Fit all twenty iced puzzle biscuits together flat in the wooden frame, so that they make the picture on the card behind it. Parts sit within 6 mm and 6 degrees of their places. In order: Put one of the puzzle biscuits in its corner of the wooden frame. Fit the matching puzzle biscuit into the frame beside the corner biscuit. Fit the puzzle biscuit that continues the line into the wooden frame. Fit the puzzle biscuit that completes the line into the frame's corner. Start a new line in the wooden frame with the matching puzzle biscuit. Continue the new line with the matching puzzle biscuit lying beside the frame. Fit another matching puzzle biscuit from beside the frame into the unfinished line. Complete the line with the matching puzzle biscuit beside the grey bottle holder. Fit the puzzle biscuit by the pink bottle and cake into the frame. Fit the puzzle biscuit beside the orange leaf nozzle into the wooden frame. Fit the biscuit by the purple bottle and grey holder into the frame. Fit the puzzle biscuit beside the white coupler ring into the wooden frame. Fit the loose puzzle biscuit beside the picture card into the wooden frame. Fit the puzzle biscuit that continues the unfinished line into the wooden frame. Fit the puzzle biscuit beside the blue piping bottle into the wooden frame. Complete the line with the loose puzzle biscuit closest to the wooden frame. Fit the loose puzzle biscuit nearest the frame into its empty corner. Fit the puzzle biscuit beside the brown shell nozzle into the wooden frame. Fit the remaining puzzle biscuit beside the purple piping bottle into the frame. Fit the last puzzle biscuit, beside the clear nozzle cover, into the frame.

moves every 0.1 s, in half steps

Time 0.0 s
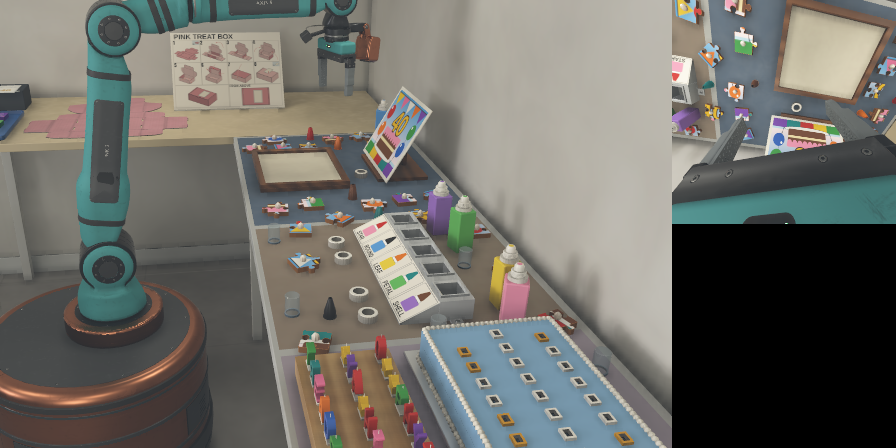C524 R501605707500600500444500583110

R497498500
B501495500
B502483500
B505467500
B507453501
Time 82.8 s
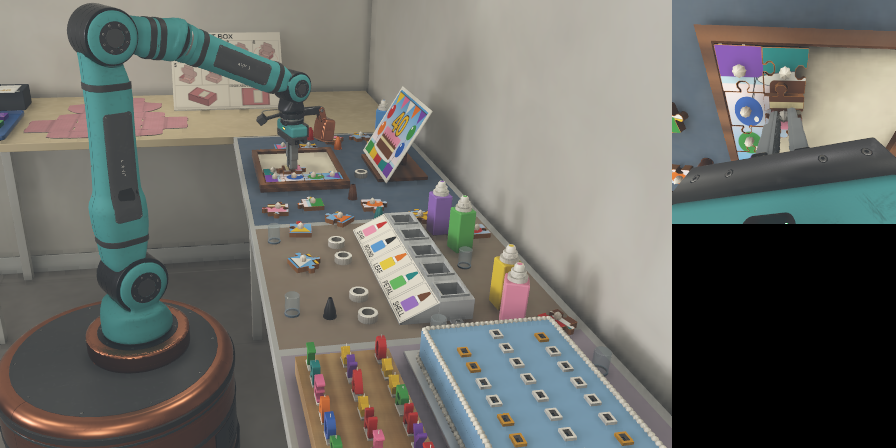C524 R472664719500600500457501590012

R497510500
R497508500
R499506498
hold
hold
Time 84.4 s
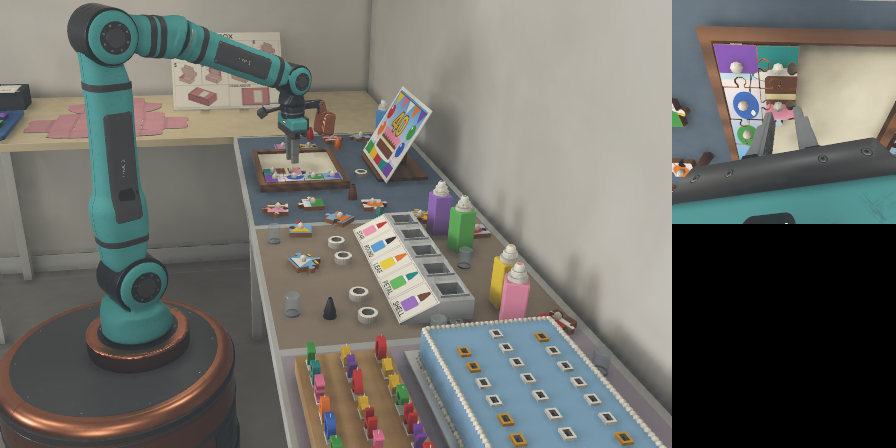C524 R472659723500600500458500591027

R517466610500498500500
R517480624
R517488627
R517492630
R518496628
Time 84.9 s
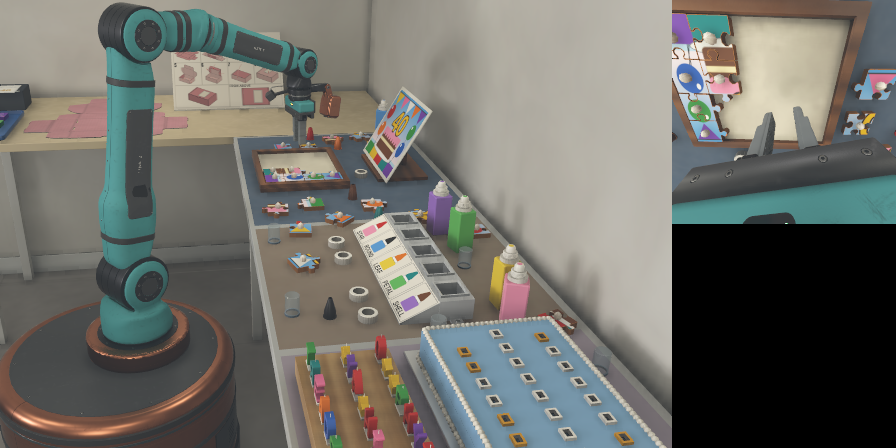C524 R476654749500600499457501590027

R518498628
R517500627
R518502621
R516506612
R513510595503500500500
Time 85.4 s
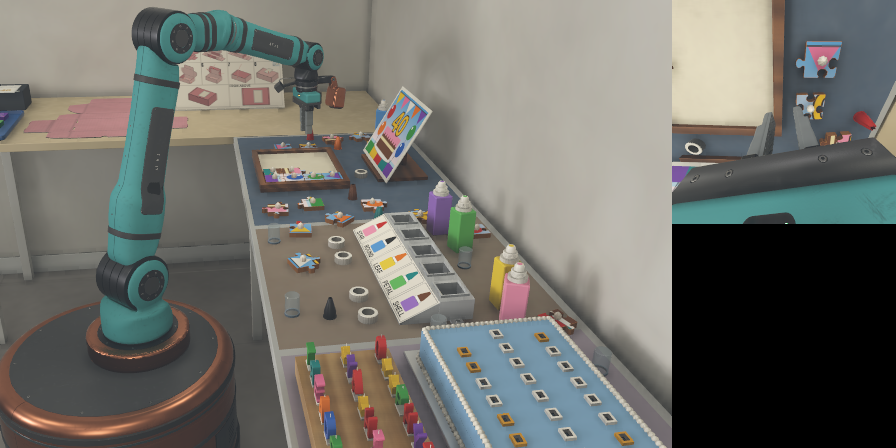C524 R480655776500600499457501590027

R509514576
R506520545
R504526522
R501520504
hold
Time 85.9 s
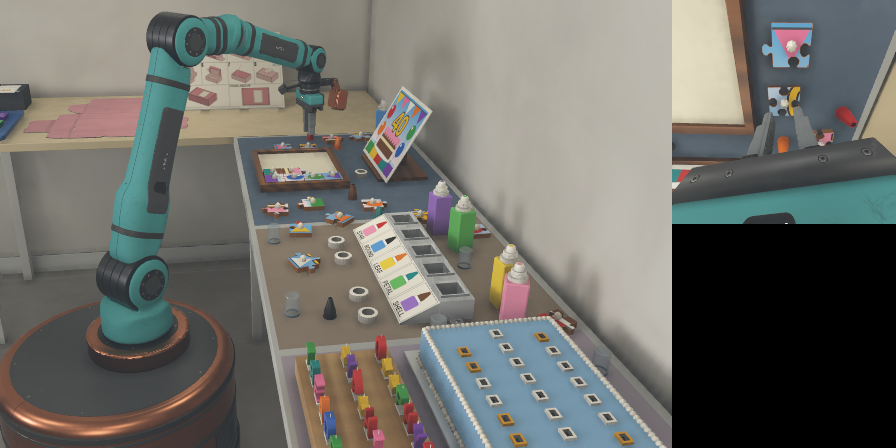C524 R481660787500600500457500590027

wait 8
R500496497
hold
hold
R499506498
R499516498
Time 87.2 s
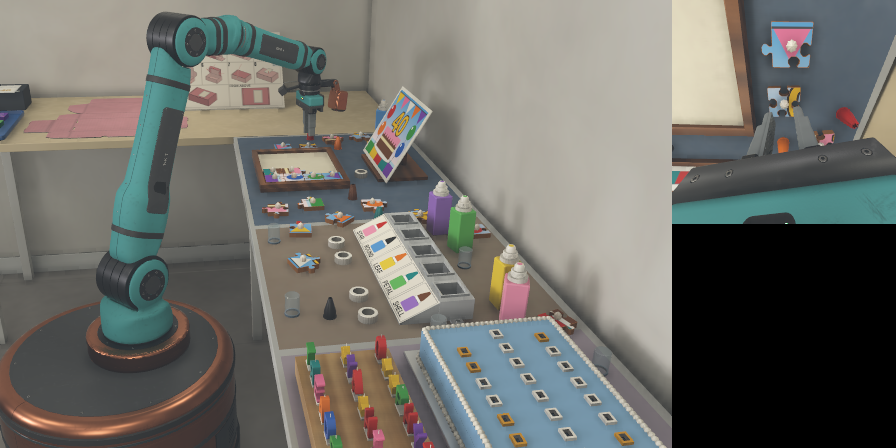C524 R481660787500600500457500590027

R499528498
R499532498
R498532497
R498530497
R499522498
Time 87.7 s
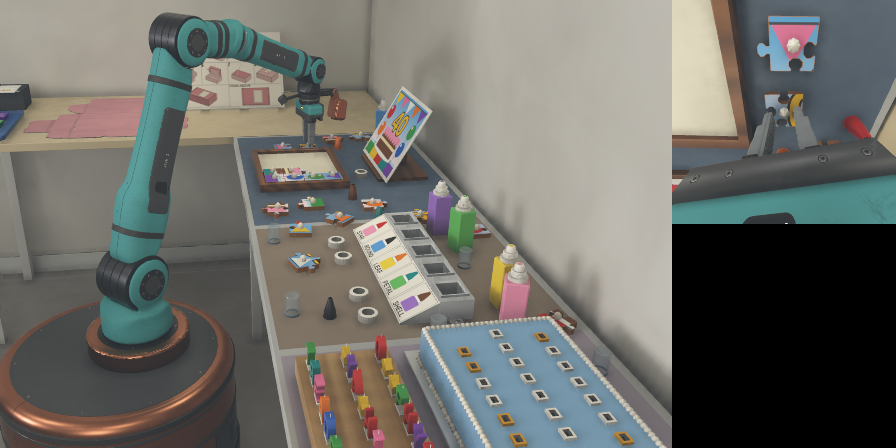C524 R481668787500600500457500590027

R499516498
hold
R500502497
hold
R500498497500500500484
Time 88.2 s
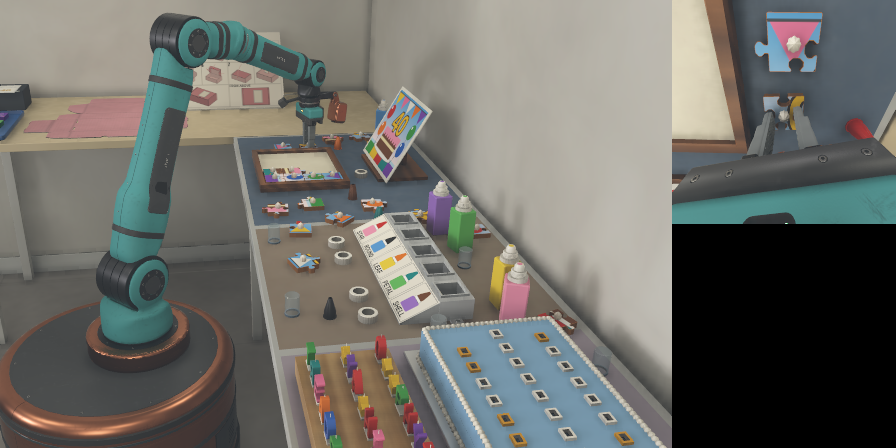C524 R481670787500600500457500590027

hold
hold
R499498498500500500497
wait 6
R500478497
R499454496
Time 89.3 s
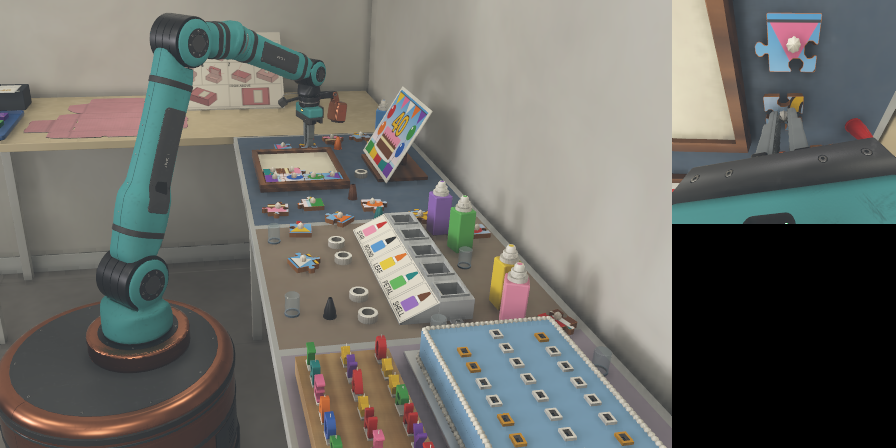C524 R481668787500600500457500590012

R500424490
R499408476
R502420439
R506440401500502500500
R507464372
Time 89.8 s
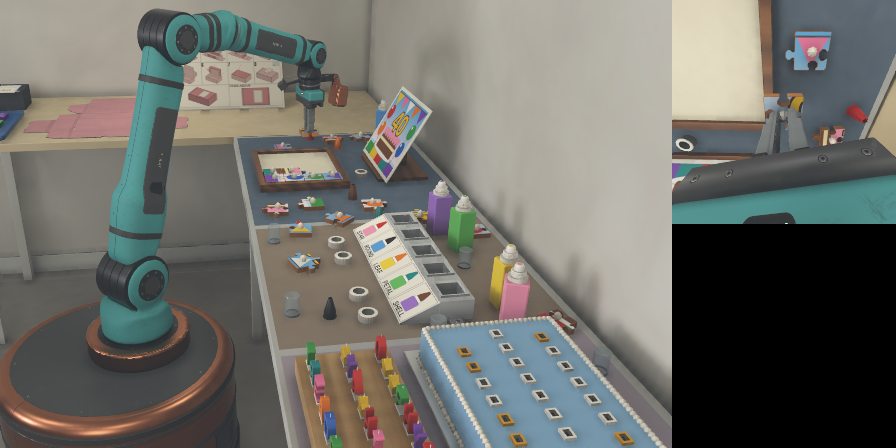C524 R482653775500600500457500591012

R506480361500502500500
R507490358500502500500
R507496358500504500500
R507500358
R506504361
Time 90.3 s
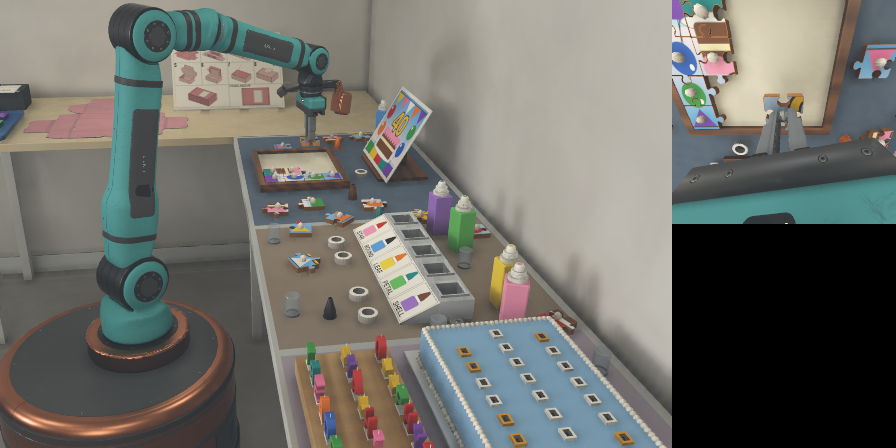C524 R483652745500600501459499591012

R505510366497502500500
R505516376497504500500
R505528399
R504538425
R501544457
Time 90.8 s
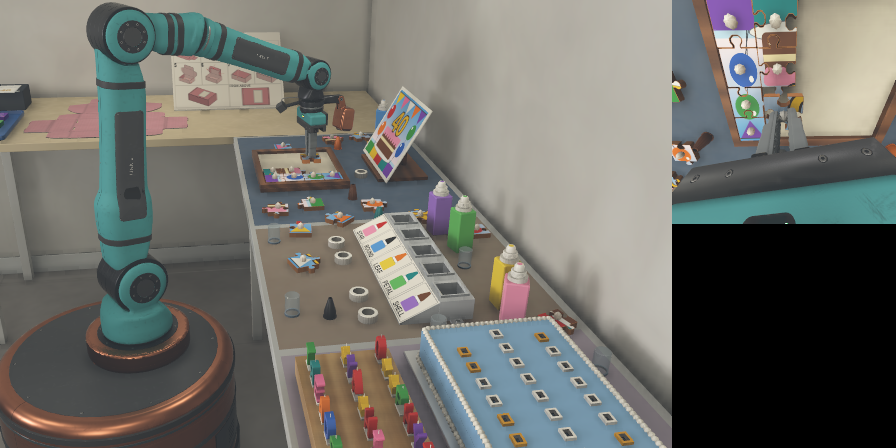C524 R485658722500600500461500592012

R500540480
R499526496
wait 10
R497498500
hold
hold
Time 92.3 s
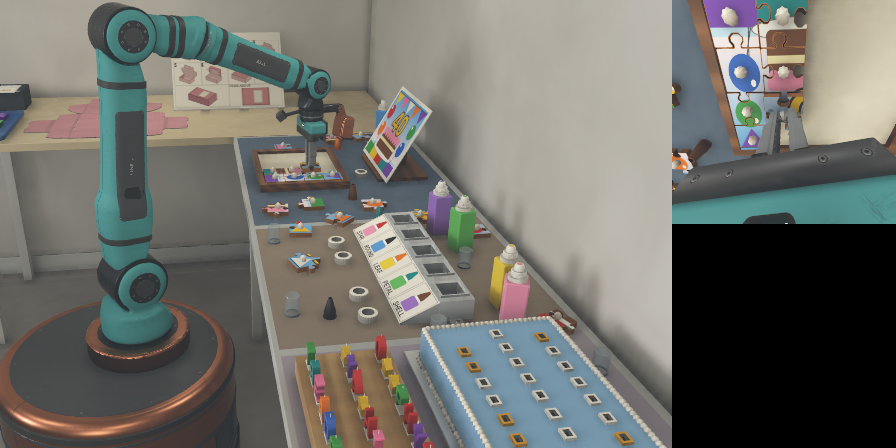C524 R485662721500600499461501592012

hold
R497500500
R497504500502500499500
R498508501
R500510500
R499510498
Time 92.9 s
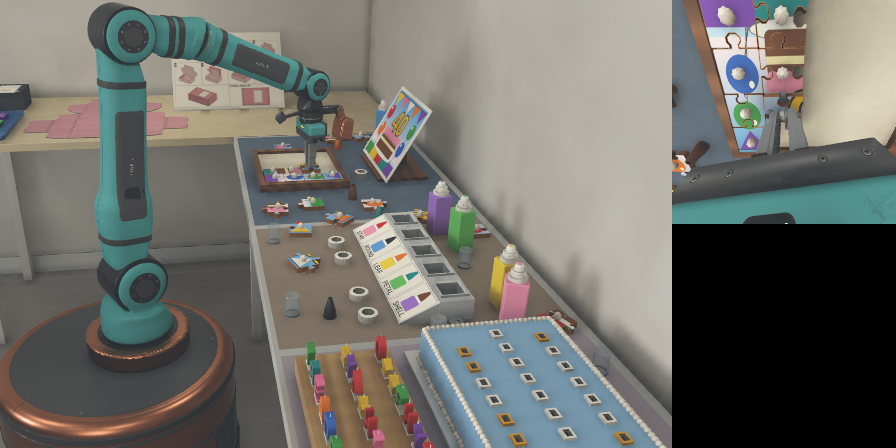C524 R484664722501600500461500592012

R499510498
R499510498
R499508498
R499506498
hold
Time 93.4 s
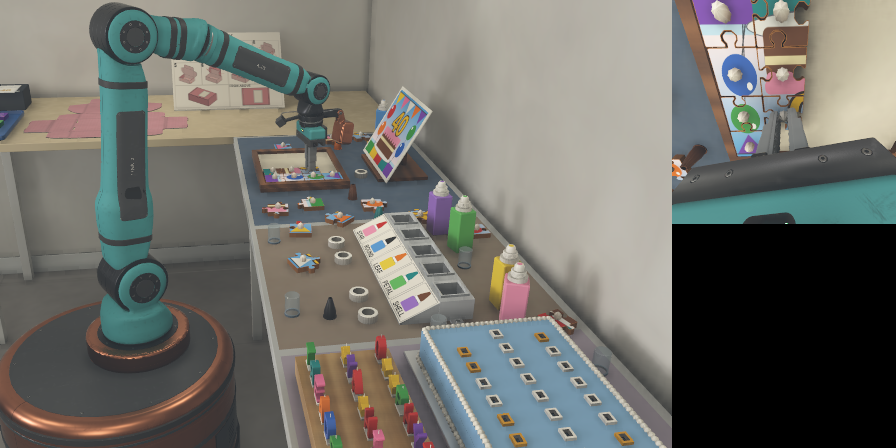C524 R485666721501600500461500592012

R499500498
hold
hold
R499500498500500500515
hold
hold
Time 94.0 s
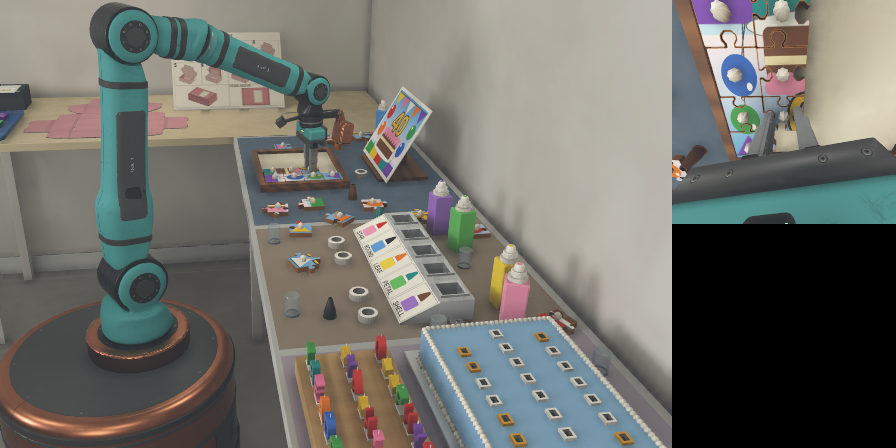C524 R485667721500600500461500592027

hold
R499488498
R499470498
R502454486
R508444464
R518446434
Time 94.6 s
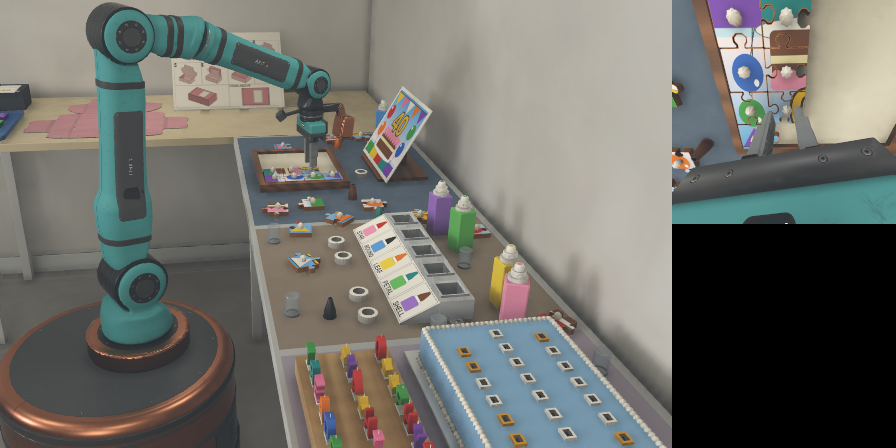C524 R485660719500600500461500592027

R527456405500498500500
R531472387
R532484379
R533490376500498500500
R534492375
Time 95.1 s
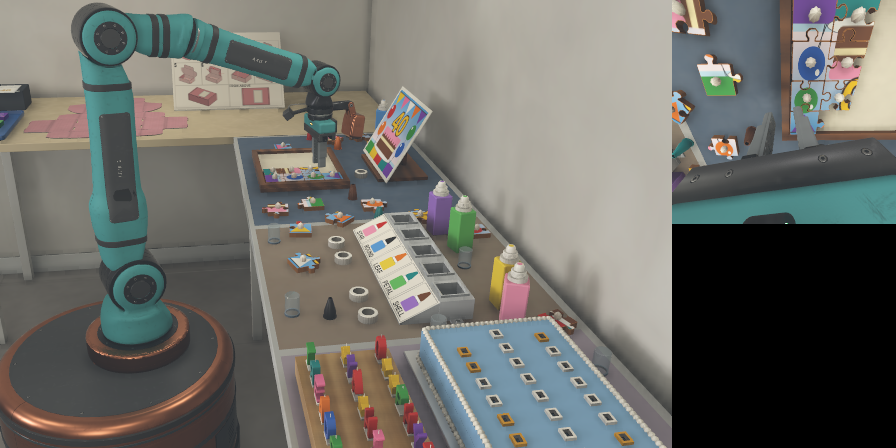C524 R492654696500600501460499592027

R534496375498496501500
R533498373497496500500
R533500373
R534502375499498498500
R532504379499498498500
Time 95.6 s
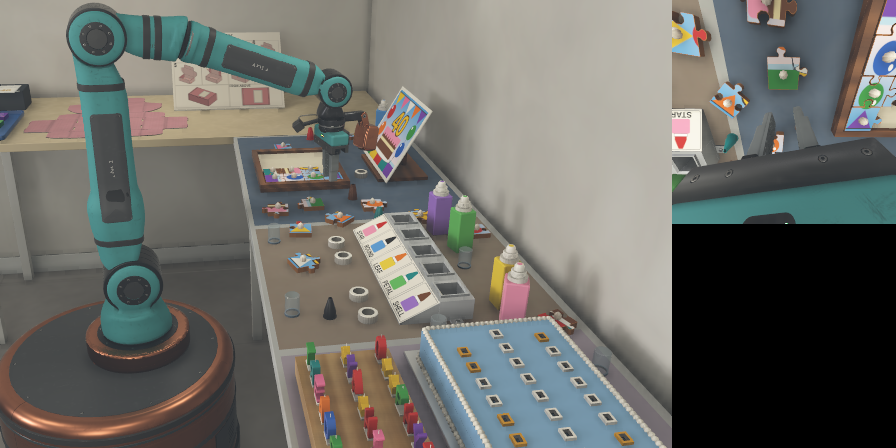C524 R499654669500600501458499591027

R531506387
R526508401497498500500
R522512416
R515520439
R508526464
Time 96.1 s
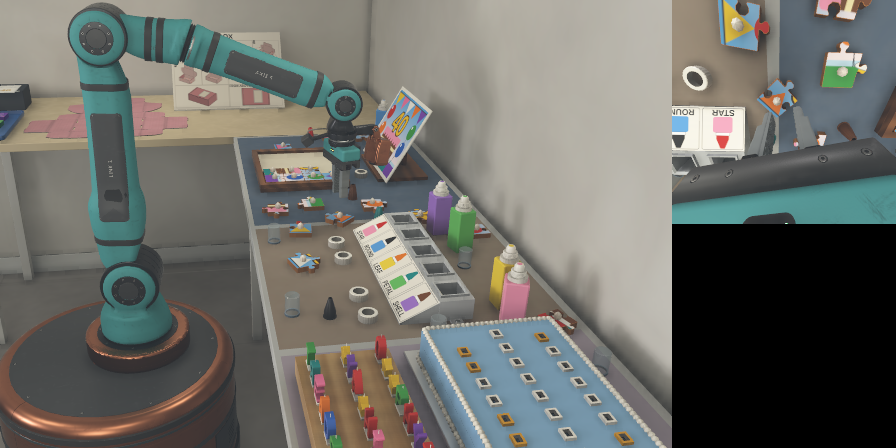C524 R505657649500600500457499590027

R502524486
hold
hold
hold
hold
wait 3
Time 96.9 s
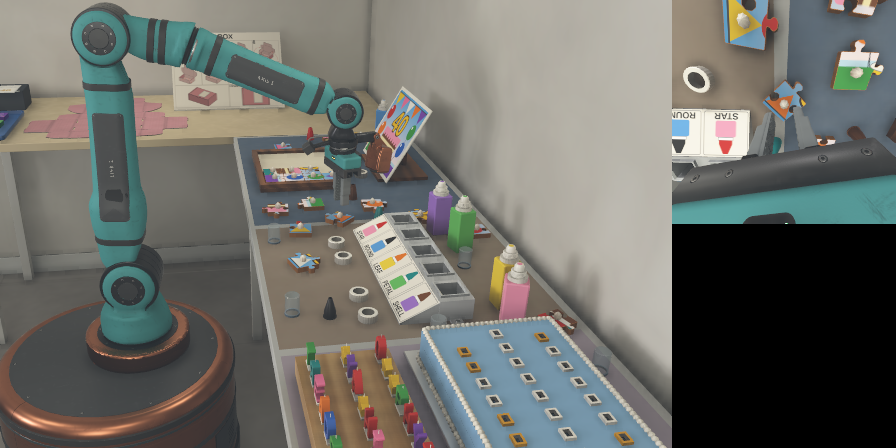C524 R506660647500600500457500590027

R497508500
R497518500
R497528500
R497532500
R496532501
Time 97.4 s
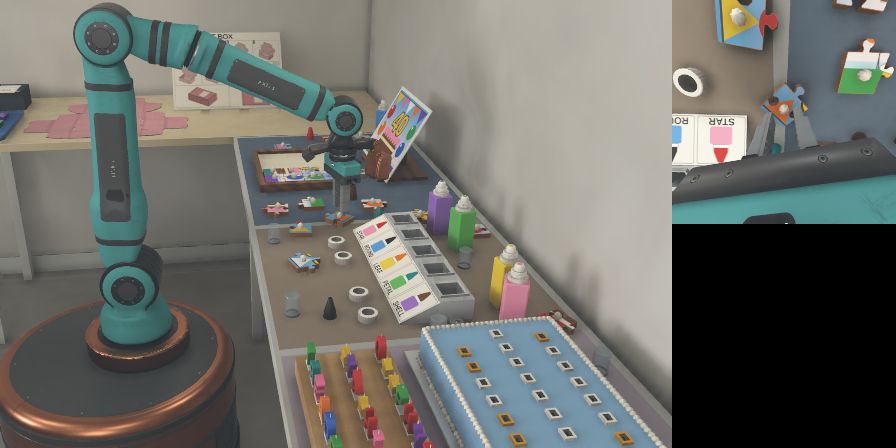C524 R506665647500600500457500590027

R497530500
R498524501
R498516501
hold
R497502500
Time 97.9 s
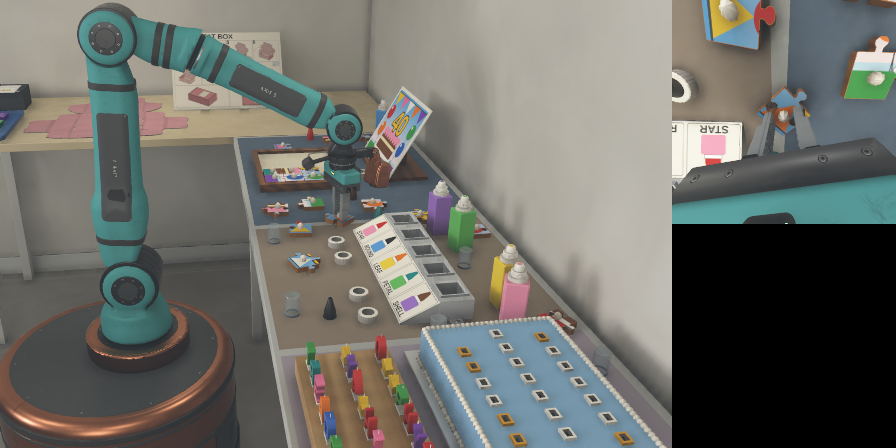C524 R506670647500600500457500590027

hold
R497498500500498500484
hold
hold
R498498501500500500497
hold
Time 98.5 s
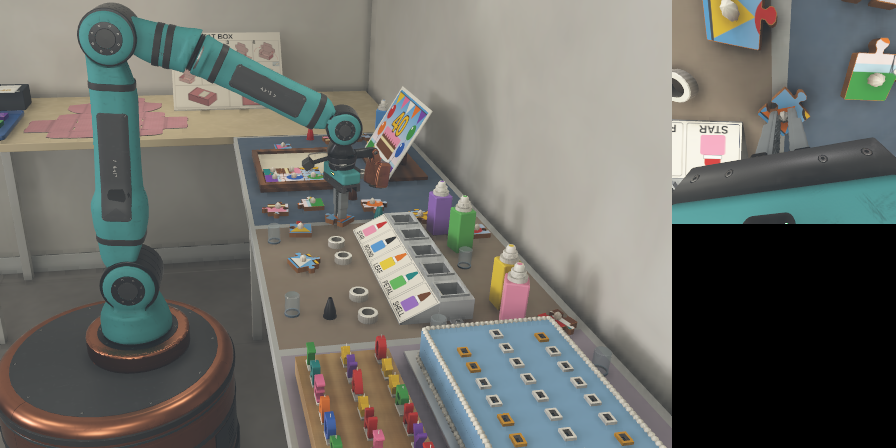C524 R505670647500600500456500590012

hold
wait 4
R499478498
R498456501
R498426507502498499500
R494412522500494500500
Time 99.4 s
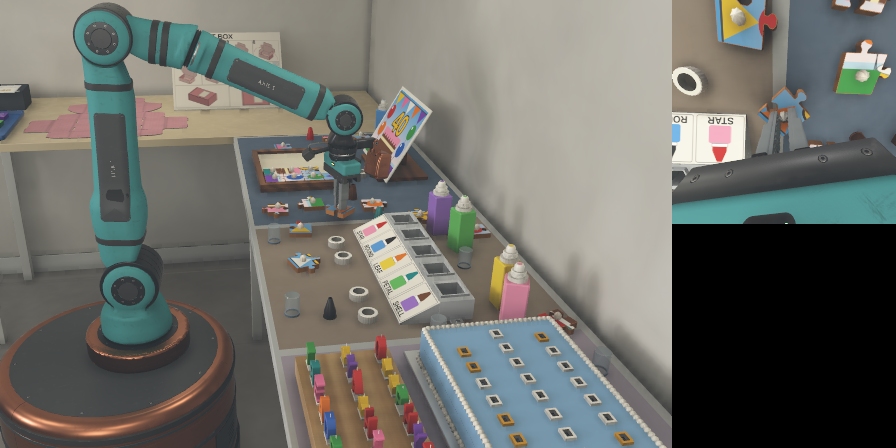C524 R505662648500600500456500590012

R491420559500482500500
R488442598500472500500
R486466625500464500500
R484480636500462500500
R484488639500460500500
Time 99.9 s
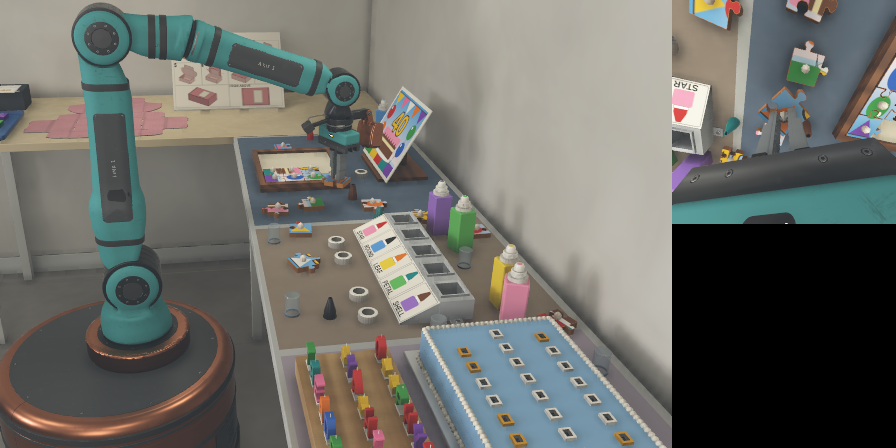C524 R503652670500600499437501578012

R484494639501458502500
R484498639501456502500
R484500639503456500500
R484502639503456500500
R483506638503458500500
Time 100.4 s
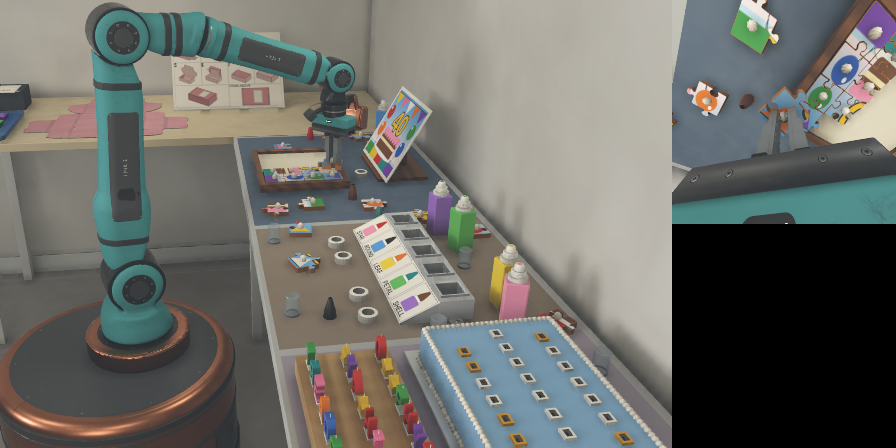C524 R500652700500600499415500553012

R485512634500460500500
R486520622500466500500
R488532598503472500500
R491542572503478500500
R495544541
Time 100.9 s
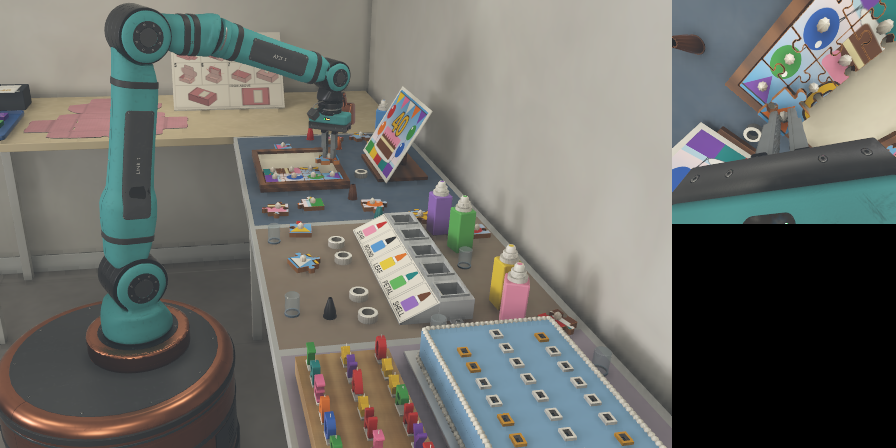C524 R498658723500600499405500533012

R496540518
R500526503
R499512498
hold
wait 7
R497500500
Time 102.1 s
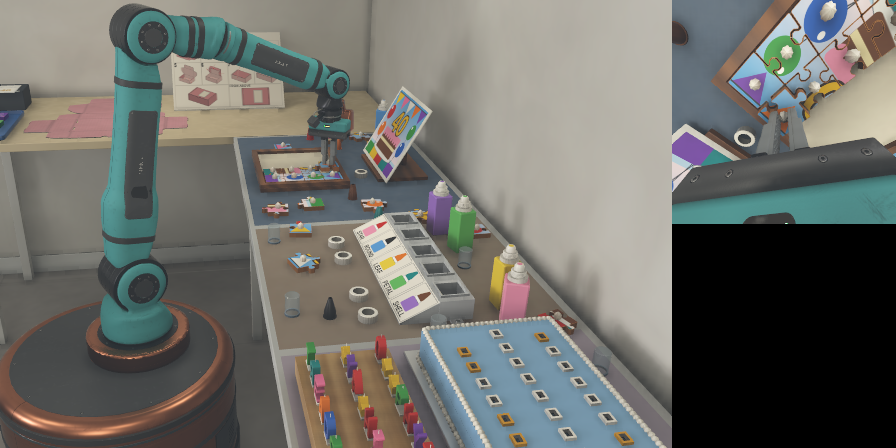C524 R498662724500600500405500532012

R498504501
R500508500
R499510498
R499510498
R499510498
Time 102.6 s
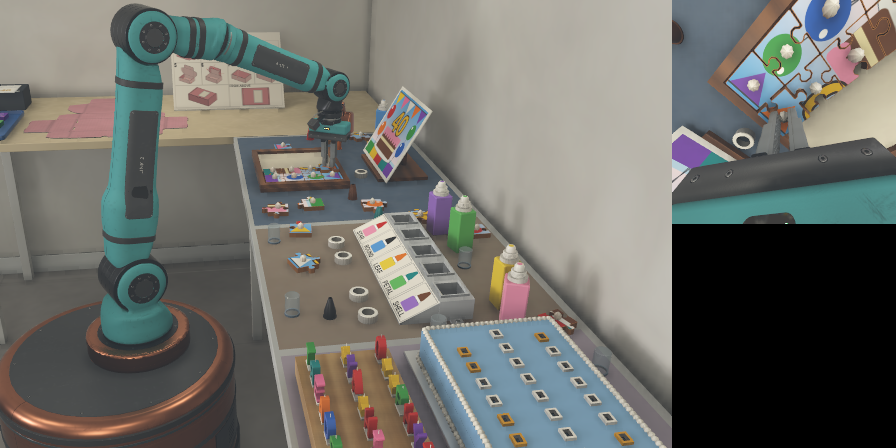C524 R498664724500600500405500532012

R499510498
R499508498
R497504500
R497502500
hold
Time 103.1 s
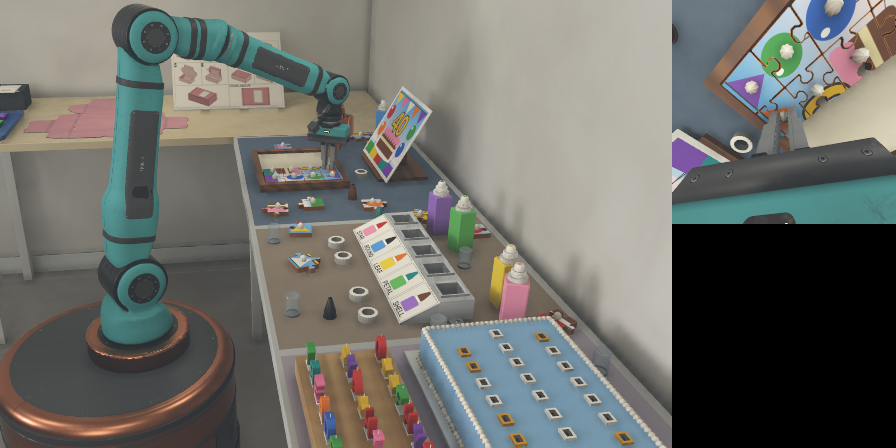C524 R497666724500600500405500532012

hold
R499500498500500500515
hold
hold
hold
R500490500
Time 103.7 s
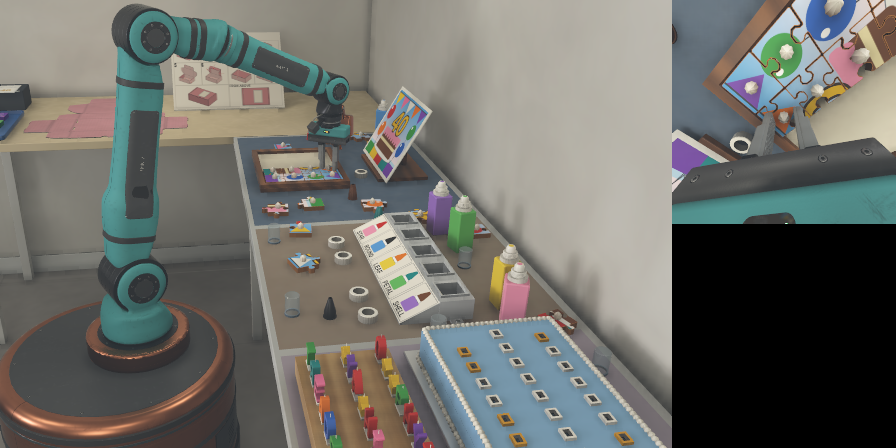C524 R497667724500600500405500532027

R499474498
R499454498
R499436498
R499428498
R499428498
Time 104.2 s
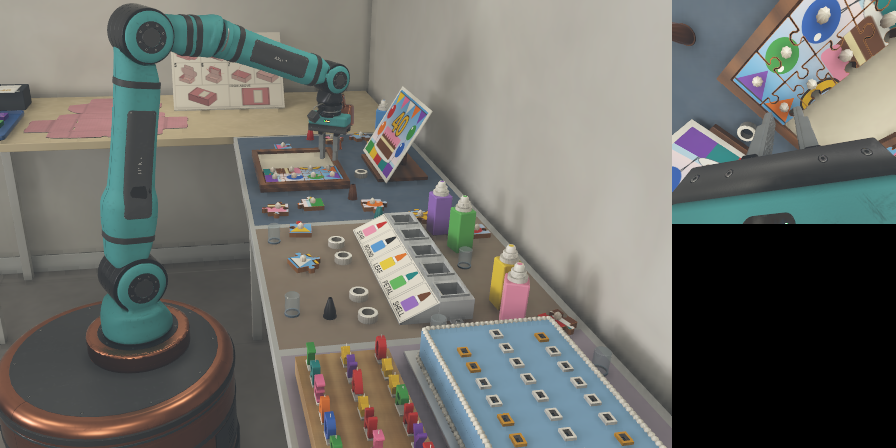C524 R498657724500600500405500532027

R499440498
R500452500
R499468498
hold
hold
